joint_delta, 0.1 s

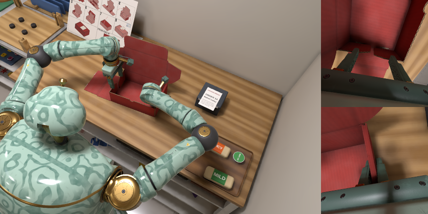R joints 120 33 -104 110 90 -88 102, 620 -125 852, 54 -1 -84, 8 -99 7, 12. L joints 117 26 -87 87 138 -116 15, 582 102 904, 0 -6 -100, -100 -7 0, 73. Torso joints 149. Base. Camera -15 -395 1821, 51 22 -83, 46 -89 5

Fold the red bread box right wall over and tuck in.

R500491490496499487510497 L488498498497488506495502 T499
